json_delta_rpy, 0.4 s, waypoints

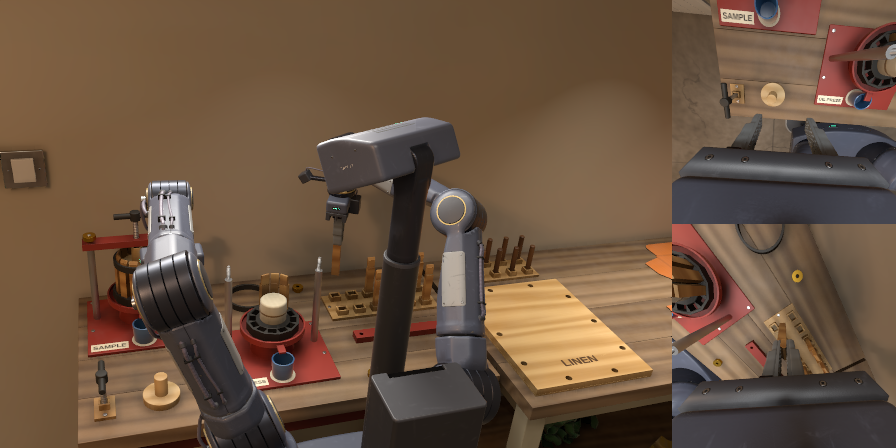R 555 -117 197, 2 -2 -100, 88 -48 3, 7. L 331 285 212, 0 0 -100, -1 -100 0, 62. Base. Camera -809 387 988, 83 -30 -46, -31 -95 7

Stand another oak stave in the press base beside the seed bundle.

{"right": {"position": {"x": -36.8, "y": 81.1, "z": 51.9}, "rotation": {"roll": 1.0, "pitch": -2.1, "yaw": -42.0}, "grip": 0.00}, "left": {"position": {"x": 0.2, "y": 0.3, "z": -0.1}, "rotation": {"roll": -0.1, "pitch": 0.0, "yaw": 0.0}}, "base": {"forward": -0.2, "left": 0.0, "turn_left": 0.0}}
